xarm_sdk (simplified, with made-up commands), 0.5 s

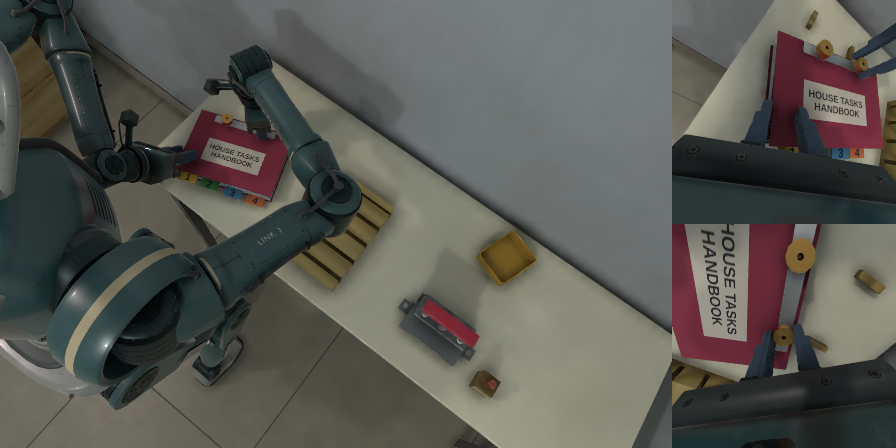R 477 -45 857, 1 0 -100, 76 65 0, 24. L 335 54 847, 71 -6 -70, 19 -95 27, 30. Base. Camera 98 -436 1755, 31 14 -94, 57 -82 6
right.set_servo_cartesian([477.0, -45.3, 856.7, 179.8, 0.2, 130.9])
right.set_gripper_position(185)
left.set_servo_cartesian([335.2, 53.8, 846.5, 159.1, -41.2, 25.2])
left.set_gripper_position(233)
base.move(0.0, 0.0, 0.0)

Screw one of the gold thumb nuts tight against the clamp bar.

right.set_servo_cartesian([476.1, -43.3, 855.6, 179.8, -0.5, 68.7])
right.set_gripper_position(140)
left.set_servo_cartesian([335.4, 54.2, 842.9, 159.9, -40.8, 24.7])
left.set_gripper_position(232)
base.move(0.0, -0.1, 0.0)
